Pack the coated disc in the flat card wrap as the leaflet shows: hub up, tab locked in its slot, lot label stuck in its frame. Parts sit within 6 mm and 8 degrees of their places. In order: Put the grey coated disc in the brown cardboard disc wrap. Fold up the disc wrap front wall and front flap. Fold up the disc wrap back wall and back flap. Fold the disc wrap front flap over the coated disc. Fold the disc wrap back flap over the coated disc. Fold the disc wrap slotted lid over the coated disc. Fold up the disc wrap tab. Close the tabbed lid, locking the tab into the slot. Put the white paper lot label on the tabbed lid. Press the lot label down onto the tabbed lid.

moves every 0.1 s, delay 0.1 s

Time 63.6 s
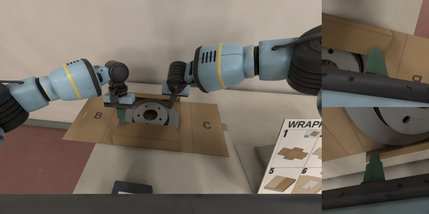C551 R518615356505591541401499513000e574530298 L460616323495592460401501513000e404556294 E500550

hold
hold
hold
R500504505 L498499493
R501506509500500500500 L497496485
R501511508 L497498479e484497494
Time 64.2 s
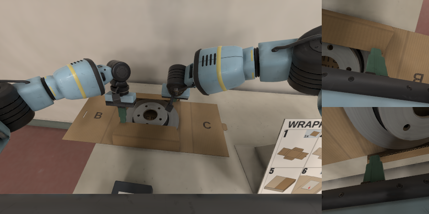C551 R518616354505591540401500513000e574530298 L460616324495591460401500513000e406556294 E500550

R500516504 L497505477e486500494
R500513502 L497515481497500501500e492506495
L498521486496500501500
L498524489494500501500
L498523490493500501500
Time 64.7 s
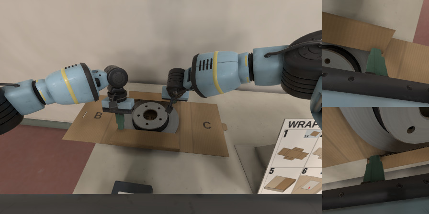C551 R518621356505591540401500513000e573533298 L459617316495591459401500513000e402557292 E500550

L498522488493500501500
L496518488
L486507492504500500500
L474496497513500499500
L468490500518500498500
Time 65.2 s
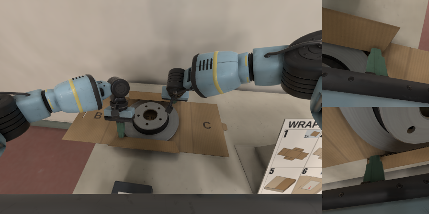C551 R518621355505591540401499513000e573533298 L457627312495588454401500513000e401562291 E500550

L466489502519500499500
L461492509515500499500e464485475
L457496517511500499500
L453500521508500500500
L451503523505500500500
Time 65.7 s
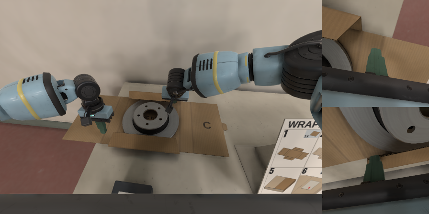C551 R518621356505591541401500513000e573533298 L437622316498598481401501513000e380555278 E500550

L451503524505500500500
L451503524505500500500
L451503524505500500500e490496489
L451503525505500499500e493496492
L451503525505500500500e495498493
